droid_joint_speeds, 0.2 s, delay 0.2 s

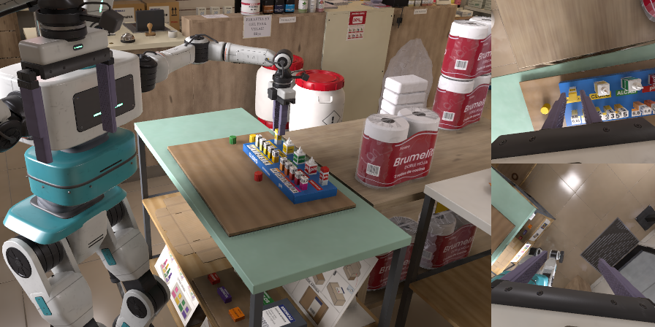R joints -20 142 43 74 -44 111 -158, 410 -332 457, 0 0 -100, 0 -100 0, 128. L joints 79 96 -82 78 -88 87 34, 316 664 95, 0 0 -100, 79 -62 0, 34. Torso joints 339. Base. Camera 986 -835 788, -42 79 -45, 87 49 3

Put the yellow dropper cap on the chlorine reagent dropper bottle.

[0.00, 0.00, 0.00, 0.00, 0.00, 0.00, 0.00, 0.00, 0.03, 0.00, 0.08, 0.00, -0.03, 0.12, 0.06, 0.73, 0.001, 0.000, 0.000, 0.00]
